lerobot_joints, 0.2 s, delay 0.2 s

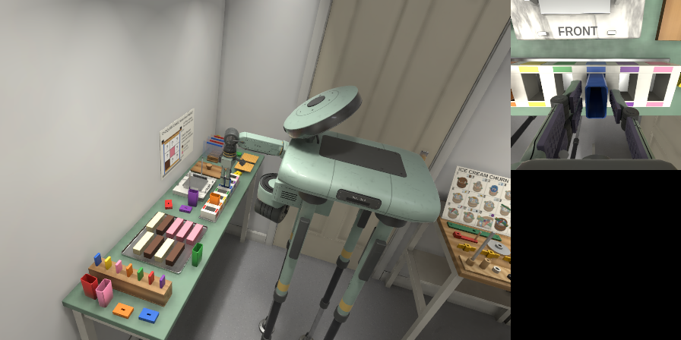R joints 107 96 -78 122 -79 97 -164, 509 -285 87, 0 0 -100, 0 -100 0, 38. Torso joints 618. Base. Camera 144 909 947, 16 -83 -53, -95 -27 14
{"j1.pos": 106.7, "j2.pos": 96.2, "j3.pos": -77.9, "j4.pos": 121.8, "j5.pos": -78.5, "j6.pos": 96.9, "j7.pos": -163.6, "grip.pos": 32, "t1.pos": 618.0, "forward.pos": 0.0, "left.pos": 0.0, "turn_left.pos": 0.0}

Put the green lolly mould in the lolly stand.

{"j1.pos": 106.1, "j2.pos": 99.0, "j3.pos": -73.0, "j4.pos": 120.1, "j5.pos": -73.8, "j6.pos": 99.9, "j7.pos": -164.6, "grip.pos": 32, "t1.pos": 618.0, "forward.pos": 0.0, "left.pos": 0.0, "turn_left.pos": 0.0}
